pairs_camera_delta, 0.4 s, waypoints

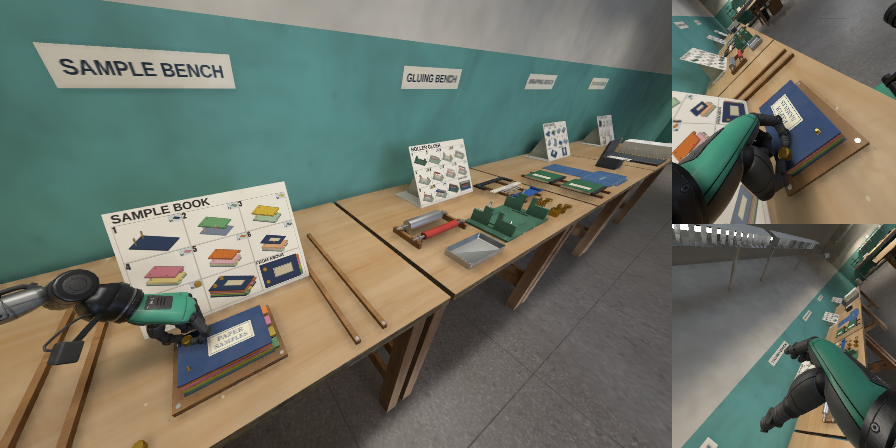R 303 -151 15, -52 -52 68, 85 -42 33, 96, tips 15 -12 123, 21 106 124, 4 106 125, -13 107 122, -28 104 102. L -312 250 480, 0 85 53, -90 23 -37, 3, tips 9 -34 107, 27 -59 108, 6 -45 70, -10 -42 62, -21 -40 56. Base. Camera 1336, 1 -85 -53

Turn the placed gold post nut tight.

R: position x=+0 y=+0 z=+0 | L: position x=-1 y=+0 z=+0 rotation rx=+0.0 ry=+0.1 rz=+0.1 grip=+4 thumb thumb_x=-4 thumb_y=+2 thumb_z=+0 index index_x=+4 index_y=-3 index_z=+0 middle middle_x=+0 middle_y=+0 middle_z=-1 ring ring_x=+0 ring_y=+0 ring_z=+0 little little_x=+0 little_y=+0 little_z=+0 | base forward=+0 left=+0 turn_left=+0.0
